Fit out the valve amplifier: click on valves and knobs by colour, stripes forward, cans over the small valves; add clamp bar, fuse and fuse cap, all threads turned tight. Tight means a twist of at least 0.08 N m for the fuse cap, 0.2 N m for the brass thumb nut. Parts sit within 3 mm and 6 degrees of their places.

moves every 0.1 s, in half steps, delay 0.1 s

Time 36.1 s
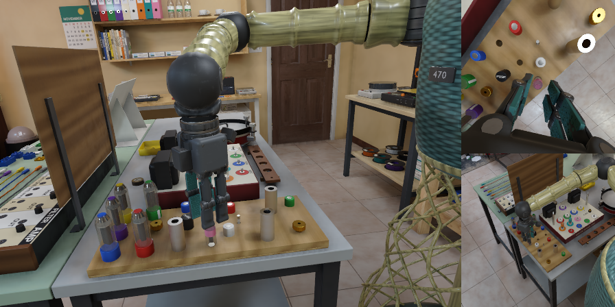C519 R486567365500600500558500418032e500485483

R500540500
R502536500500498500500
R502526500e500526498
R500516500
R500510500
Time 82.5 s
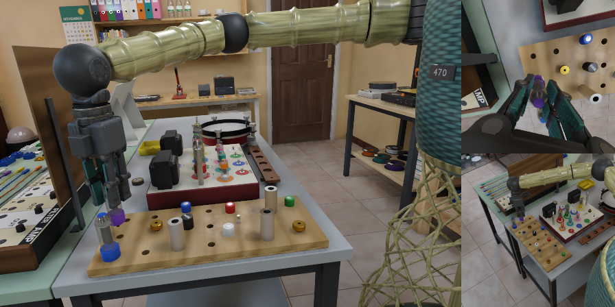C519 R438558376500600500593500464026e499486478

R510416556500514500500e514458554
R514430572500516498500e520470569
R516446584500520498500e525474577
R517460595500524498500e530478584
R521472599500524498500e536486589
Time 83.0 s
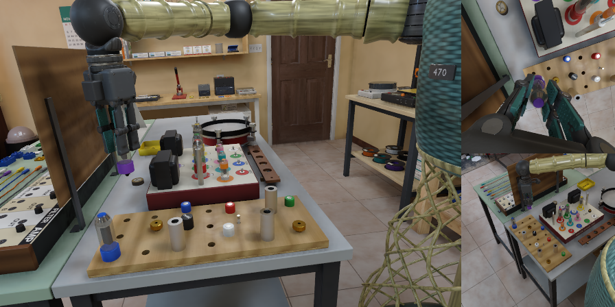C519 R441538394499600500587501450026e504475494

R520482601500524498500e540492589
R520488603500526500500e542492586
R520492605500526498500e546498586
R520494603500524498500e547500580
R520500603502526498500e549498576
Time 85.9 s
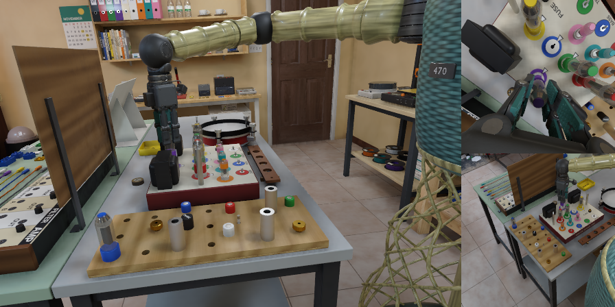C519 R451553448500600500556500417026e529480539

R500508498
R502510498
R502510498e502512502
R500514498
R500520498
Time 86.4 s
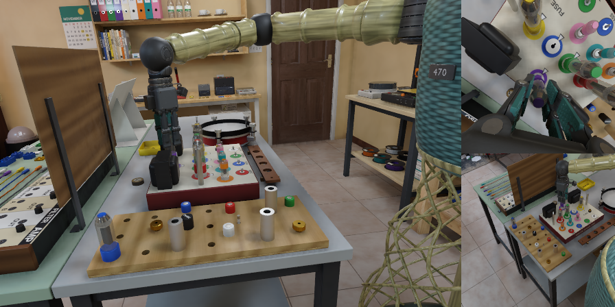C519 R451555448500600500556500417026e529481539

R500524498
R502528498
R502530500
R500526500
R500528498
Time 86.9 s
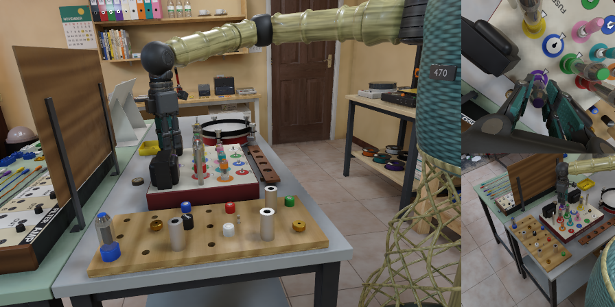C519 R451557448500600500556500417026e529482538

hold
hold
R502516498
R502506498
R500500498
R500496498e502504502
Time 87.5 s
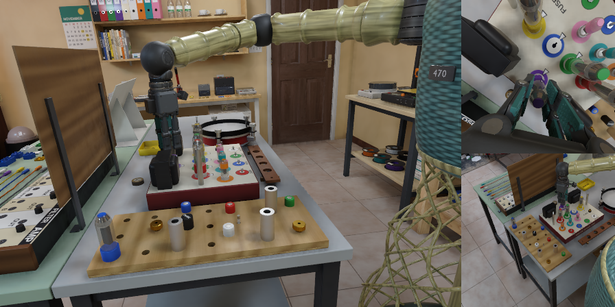C519 R451557448500600500556500417026e529482538

hold
hold
hold
R502496498500500500511
R502498498
hold
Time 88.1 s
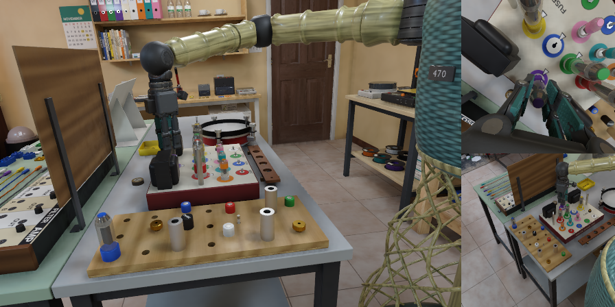C519 R451557448500600500556500417026e529482539

hold
hold
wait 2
R500478498
R500454498
R501432494500498500500e502474500
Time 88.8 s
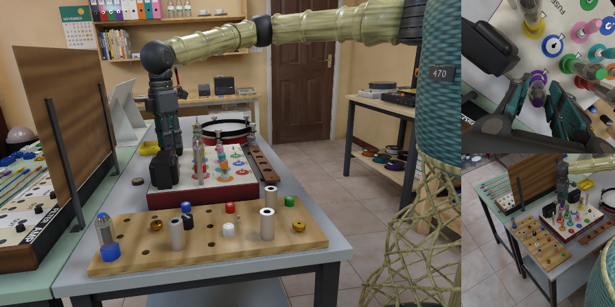C519 R451556448500600500556500417037e529481539

R499426488500494500500e498474496
R496440467500484500500e486482482
R492462445500472500500
R492486435500466500500
R490496430500464500500
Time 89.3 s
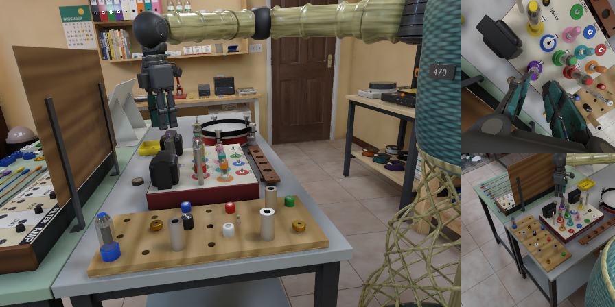C519 R450540441500600500566500425037e526475535

R490502428500464500500e462502447
R490504428500464500500e464506447
R490504428500464500500e464506445
R490502428500462500503e468504448
R492502429500462500500e470502448
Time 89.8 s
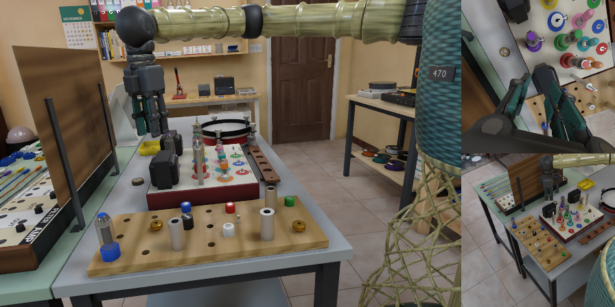C519 R448540422500600500587500451037e516475521

R492502429500464500500e470500444
R490502428498464502500e471502442
R490504428498464502500e473506442
R490502430500464500500e476506445
R492504431500464500500e475506439
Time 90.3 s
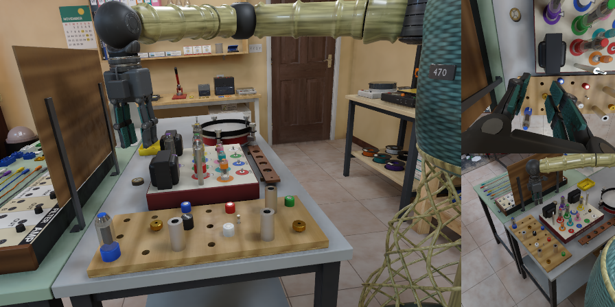C519 R445541402500600500599500485040e508476505

R490504428500464500500e479504441
R490502428498464502500e479502439
R492502429498462502500e481502439
R492502431500462500500e483504438
R490502428500464500500e484506434
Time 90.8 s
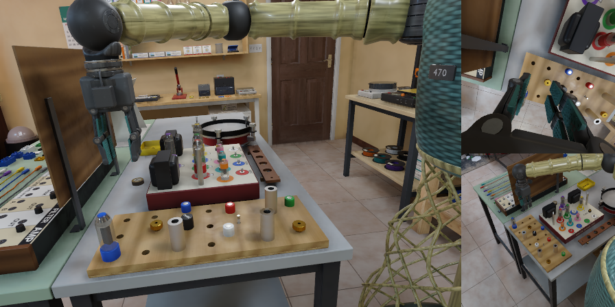C519 R443542383500600500598500520040e502477488

R490504428500464502500e486506434
R492508431500464502500e487512436
R491516437498466500500
R492534449498474500500
R496550465500482502500
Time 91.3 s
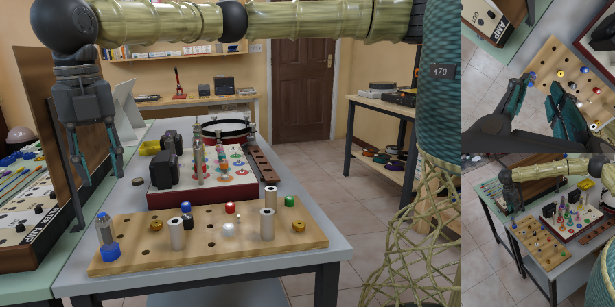C519 R440544364501600500585499552040e498480470

R500546484e496526481
R500534496e498526496
R502522500e502512502
R502512500e498504498
R500502500500500500500
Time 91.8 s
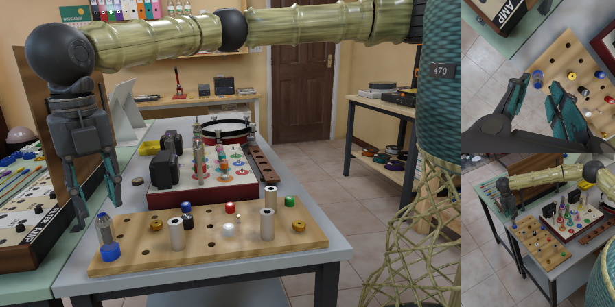C519 R440555359500600500581500559040e497485465

R500500500
hold
R500502500
hold
hold
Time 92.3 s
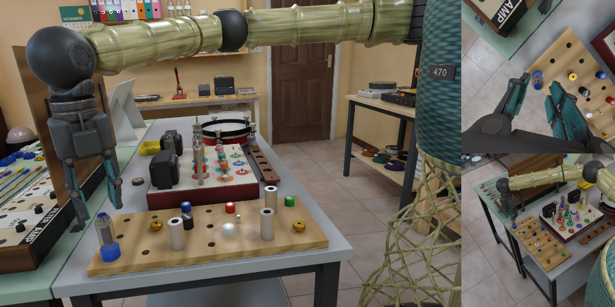C519 R439555359500600500581500559040e497485465

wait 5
R502514500
R502530500
R500544500e500526498
R500546500e500530498
R500542500
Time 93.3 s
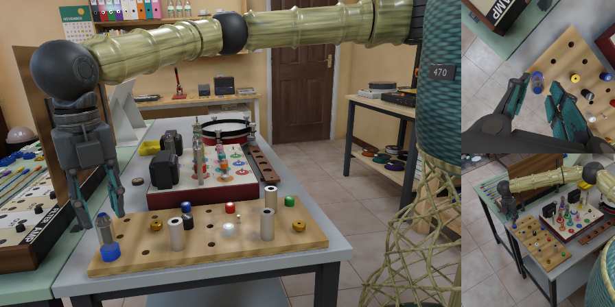C519 R439561359500600500581500559040e497488464

R500530500
R502518500
R500510500
hold
R500502500
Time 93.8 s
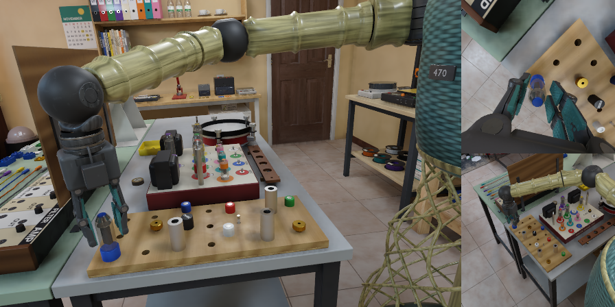C519 R439568359500600500581500559040e497492464

R500500498500500500478
hold
hold
hold
hold
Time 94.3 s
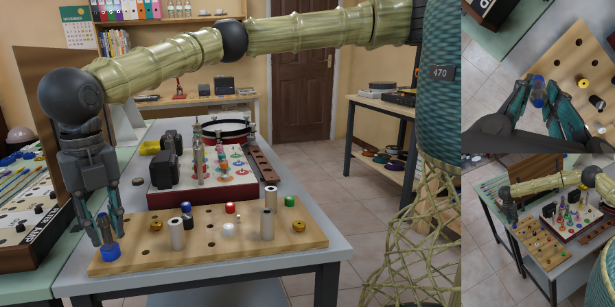C519 R439569359500600500581500559026e497492463

hold
R502478500
R502454502e499478506
R503426508500502500500
R506412517500506500500e503456527
R512406536500512500500e505454543
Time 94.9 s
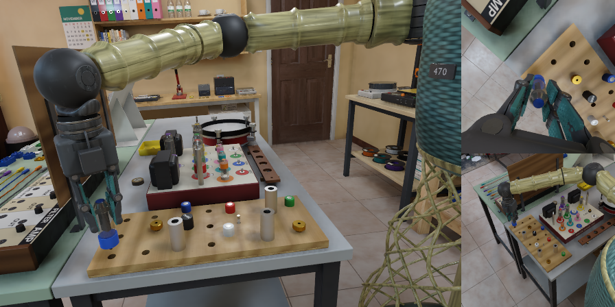C519 R440560360500600500581500558026e497487465

R518414556500516498500e511460564
R522426573500522498500e515460576
R526440586500526498500e520466587
R531456594500530498500e527476598
R533468599500530498500e531482598
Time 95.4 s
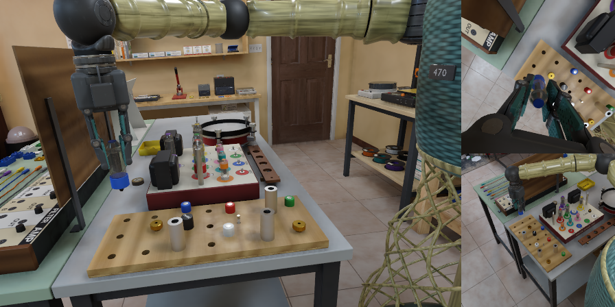C519 R445538376500600500590501543026e501476484

R534478603502530498500e533488595
R534484603502532498500e537490593
R532486602500532498500e545492598
R534488603500532498500e549494596
R534488605502532498500e550494588
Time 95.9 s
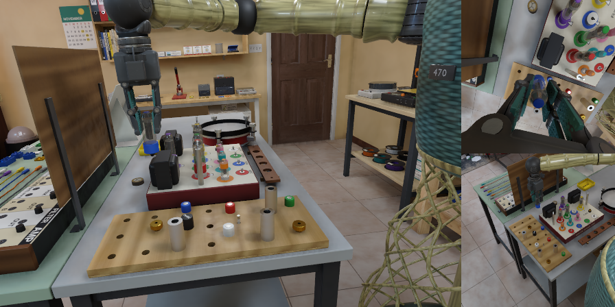C519 R454532404500600500599501516026e511472511

R534488603502532498500e554496587
R534488601500532500500e558500585
R534488603500532500500e563500584
R534488605500534498500e567498580
R534492603502532498500e568500574
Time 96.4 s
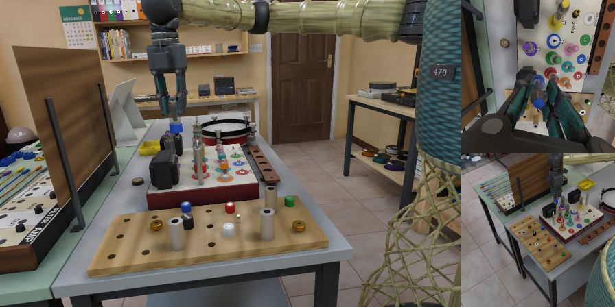C519 R463529432499600499599501485026e527471535

R533508597502530498500e564512568
R528526586500526498500e559518559
R519556561500518498500e543522541
R512576536502512500500e523530523
R504580515
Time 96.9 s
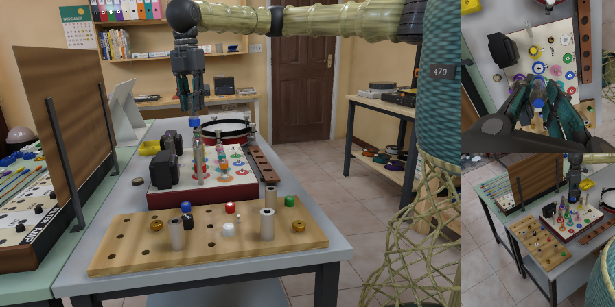C519 R470534456500600499592500461026e543475552

R502570502
R502554498
R500534498
R500520498
R500510498
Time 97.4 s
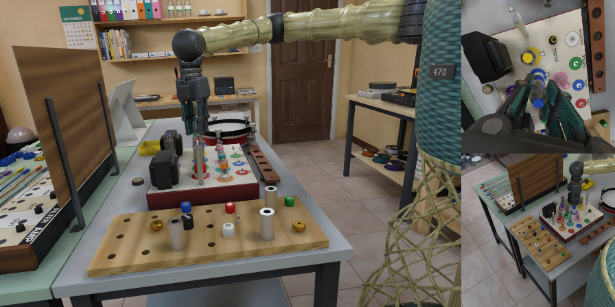C519 R471551458500600500591500459026e544480553

R500504498
hold
R502500500
hold
R500500498
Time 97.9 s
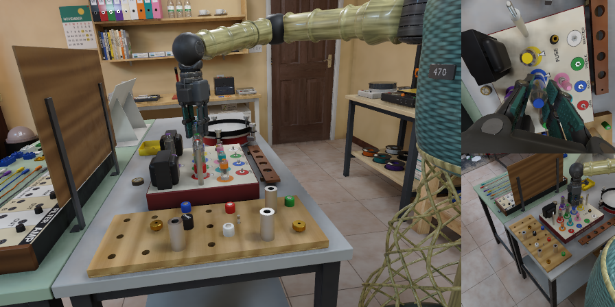C519 R471553458500600500591500459026e544480553

hold
hold
hold
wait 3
R502504498e502510502
R502508498
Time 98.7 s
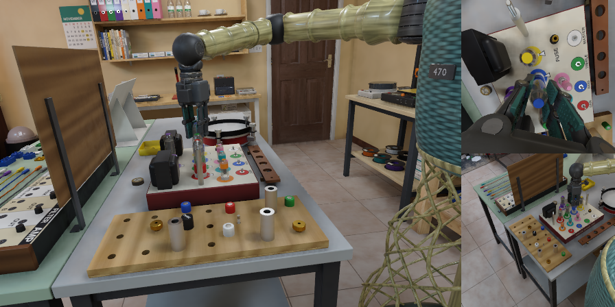C519 R471553458500600500591500459026e543481553

R500510498
R500510498
R502516498
R502520498
R500524500
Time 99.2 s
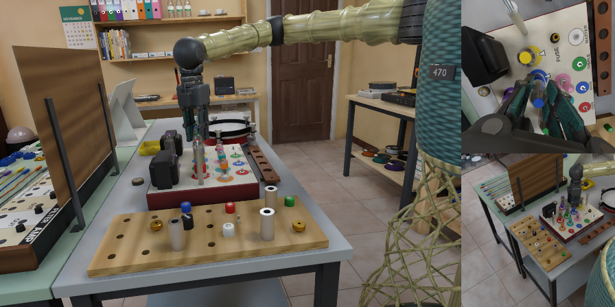C519 R471556458500600500591500459026e543482553

R500528500
R500530500
R502526500
R500528500
hold
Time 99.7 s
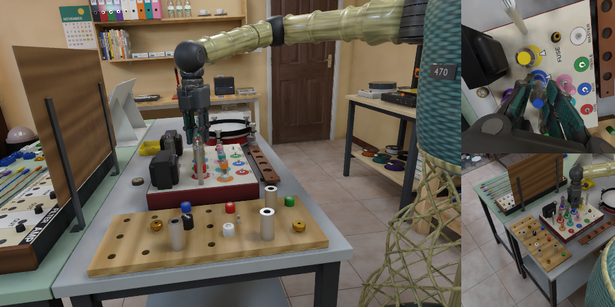C519 R471558458499600500591501459026e543483553

hold
R500516500
R500506500
R500500500
R500496500
Re502506502
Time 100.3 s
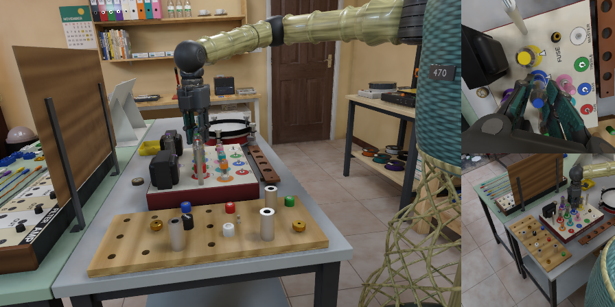C519 R471558458499600500591501459026e543482553

hold
hold
hold
R500498498500500500511
hold
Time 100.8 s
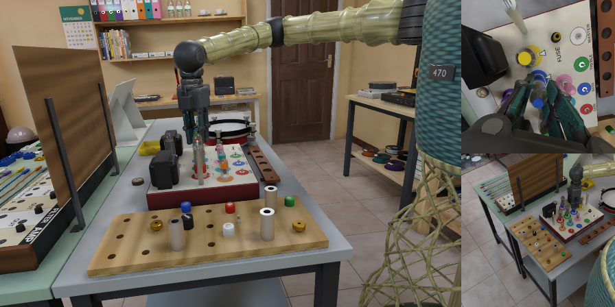C519 R471558458500600500591500459026e543483553

hold
hold
hold
hold
hold
R502480500
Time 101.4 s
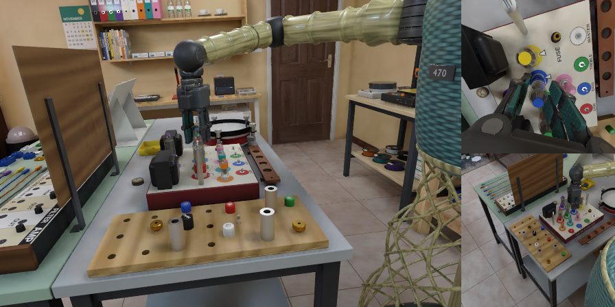C519 R471557458500600500591500459037e543483553

R502454498
R503432494
R506422485500502500500e498476498
R515436457500506498500e482484484
R525462428500508498500
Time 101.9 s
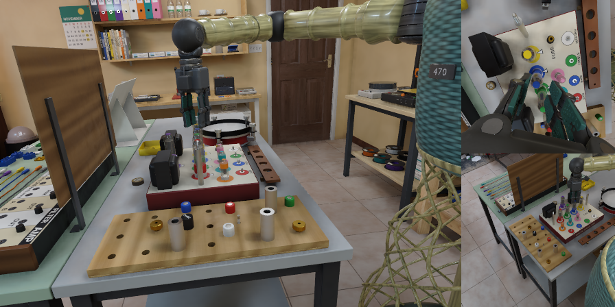C519 R472542456499600500591500458037e544478553

R531482407502510500500
R536492398502512500500e450488450
R539496392500512500500e445496441
R539498394498512500497e448496444
R538500396498510500497e449492440
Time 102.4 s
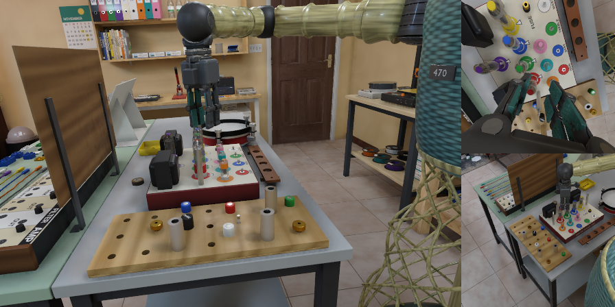C519 R481539430500600501586500448037e532475541

R538506396500510500500e446496431
R536518396500512500500e444502425
R536534402500512500500e448510425
R532558417498508500500e457522435
R524574434498506500500e466538448
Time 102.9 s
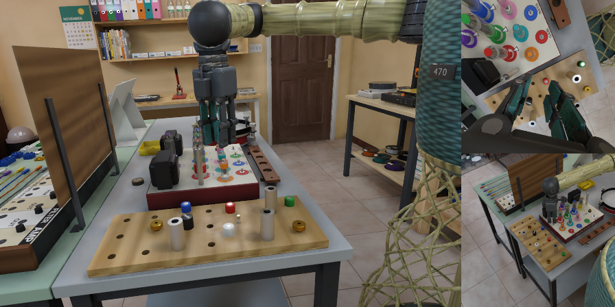C519 R492544402500600501580501440034e517474522

R515578461e478540465
R508574483500502500500e488540480
R505556495
R502538500
R500520500
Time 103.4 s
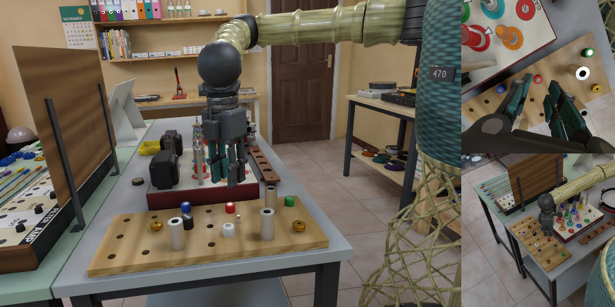C519 R495563395500600501578500438034e511484512

R500512500
hold
R500502500
hold
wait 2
R500516500
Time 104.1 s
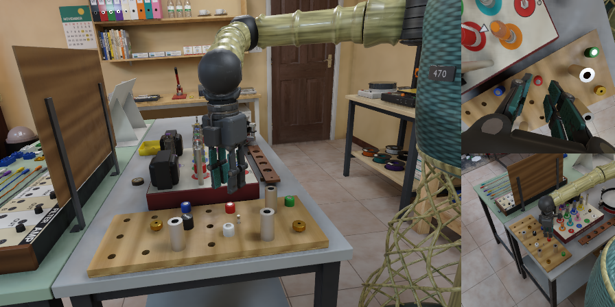C519 R495565395500600500578500438034e511485512

R500534500
R500546500
R500548500e500532500
R502542498e500534498
R502534498
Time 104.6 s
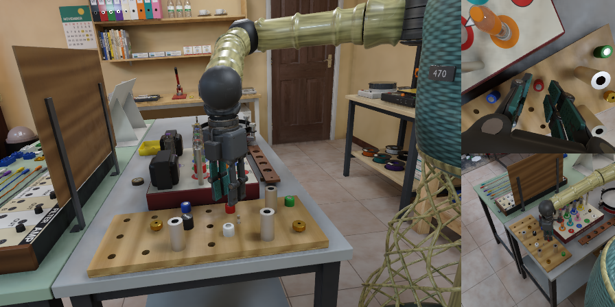C519 R494574395500600500578500438034e510490511

R502520498
R500510500
R500504500
hold
R500500500
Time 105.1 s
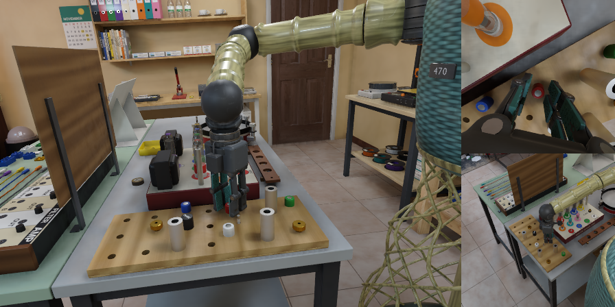C519 R495579395500600500578500438034e510493511

R500500500500500500478
hold
hold
hold
hold
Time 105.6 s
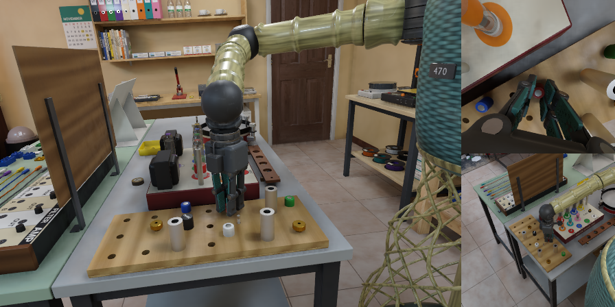C519 R495580395500600500578500438019e510493511

hold
R500478500500500500492
R502456504e505480513
R504432519e513472528
R510420535e521460545
R513420558e535454563
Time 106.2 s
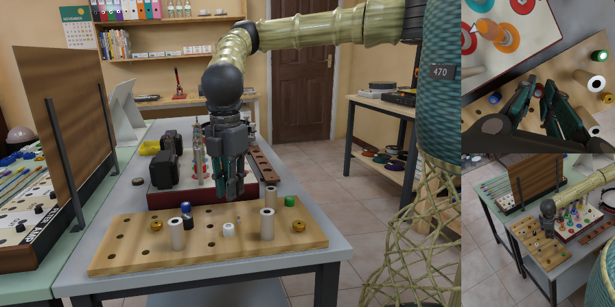C519 R495569398500600500578500438019e512489514

R519432577e547464576
R522446589e558476585
R523460593e564482586
R522480589500498498500e565490580
R519500579e559498567
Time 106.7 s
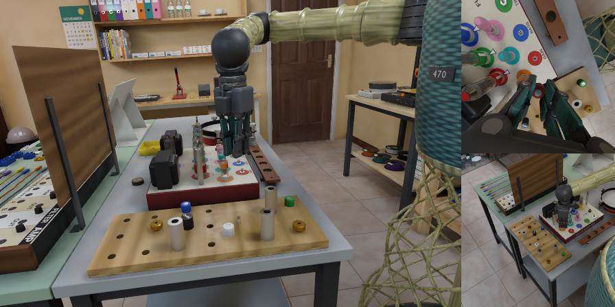C519 R500554420499600499578500438019e525480534

R514528556e539512543
R509548529e520520522
R503550510e505520507
R502536504e502518502
R500518502
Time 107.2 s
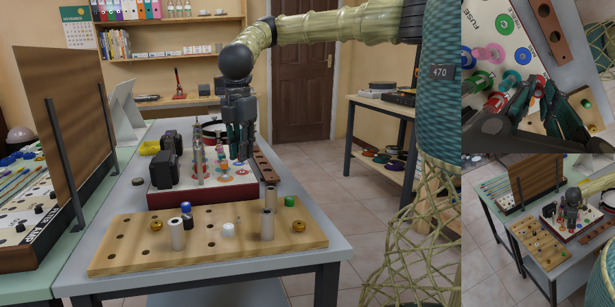C519 R503563431501600500579499439019e535483545

R500510500
hold
R500504496
hold
hold
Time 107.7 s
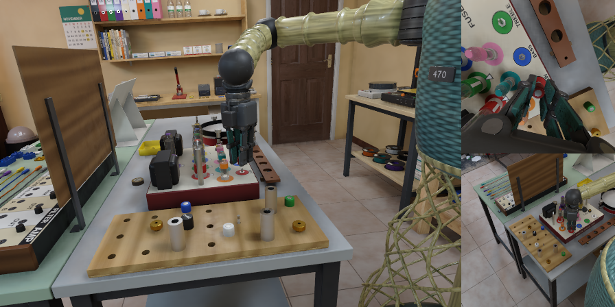C519 R503565431500600500579500438019e535485545

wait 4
R500506500
R500514498
R500514498
R500512500
R500516500
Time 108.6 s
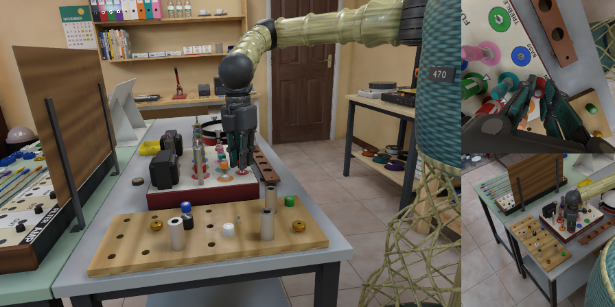C519 R503568430500600500579500438019e534485544

R500522500
R500524500
R500522500
R500524500e500518500
R500528500
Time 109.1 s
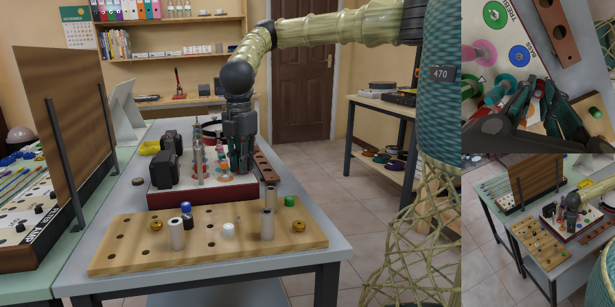C519 R503571430500600500579500438019e534486544

hold
R500526500
hold
hold
R500514500
R500506500
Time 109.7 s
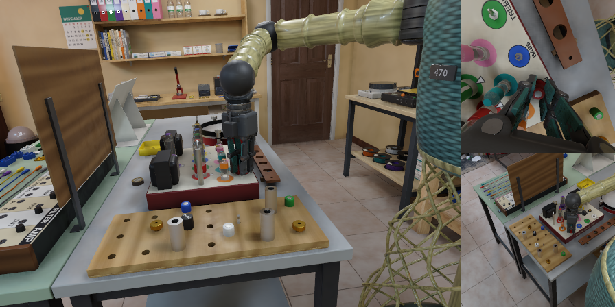C519 R503571430500600500579500438018e534488544

R500500500
R500496500
hold
hold
R500496500500500500513
R500498500
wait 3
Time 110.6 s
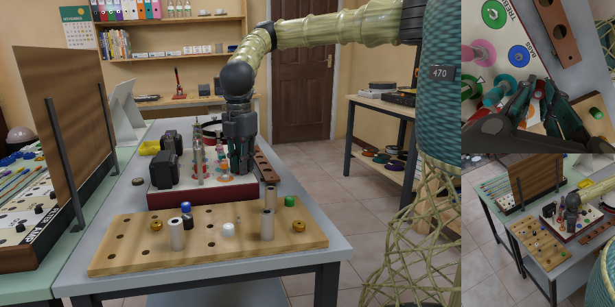C519 R503571430500600500579500438018e534487544

hold
hold
hold
hold
R500480498
R502460496e502488502
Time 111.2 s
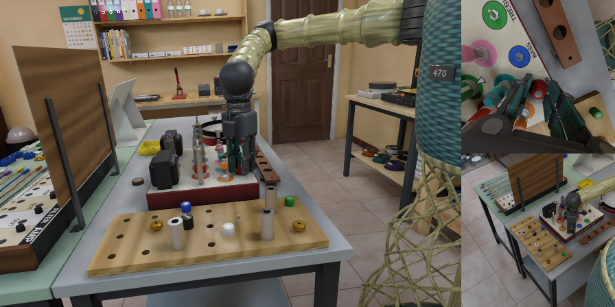C519 R503571431500600500579500438032e534487544

R516446482500502500500
R532446464500504500500
R547454441502508500500e466482464
R559470426502510500504e454490448
R566480417500512500500e447490437
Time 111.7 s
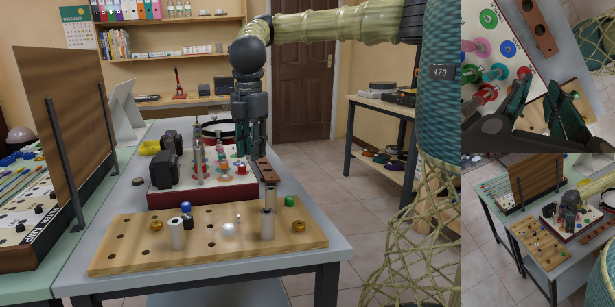C519 R511558421500600500576500435032e530482541

R566482419500512500500e446494429
R563490423500510498500e448500429
R554502432498508498500e456504432
R538522452498506500500e468512448
R523540475500504500500e480524465
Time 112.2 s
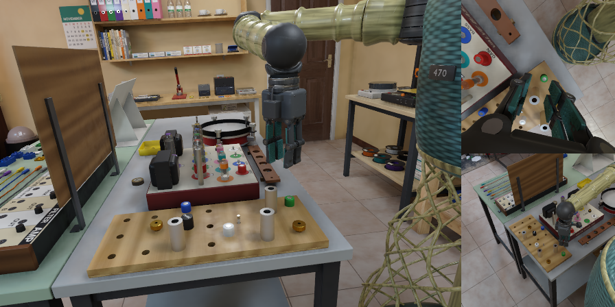C519 R527556401500600500570500428036e516481522

R511544489e489530487
R502536498
R500520500
R500510500
R500504500
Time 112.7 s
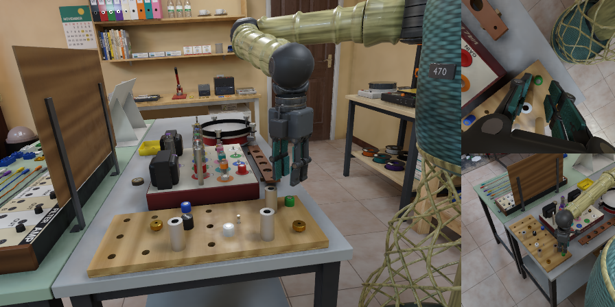C519 R529565399500600500569500427036e513486517

R500504500
hold
hold
hold
R500516500
R500532500
